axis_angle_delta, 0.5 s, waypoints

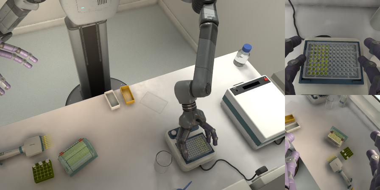R 420 -387 386, 60 50 -63, 77 -58 27, 151, tips 22 -87 176, 22 87 176, -22 87 176, -22 -87 176. L 842 209 100, 69 0 -72, 0 -100 0, 128, tips 22 74 176, 22 -73 176, -22 -69 177, -22 69 177. Camera 1127 -255 1123, -50 28 -82, 41 91 6

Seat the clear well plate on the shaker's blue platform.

right position: 0.0 0.0 0.0
left position: 0.0 0.0 -0.1; rotation: 0.95 0.11 0.28 0.1; gripper: 14.6; thumb: 0.0 0.9 0.0; index: 0.0 -0.9 0.0; middle: 0.0 0.7 0.4; ring: 0.0 -0.7 0.4
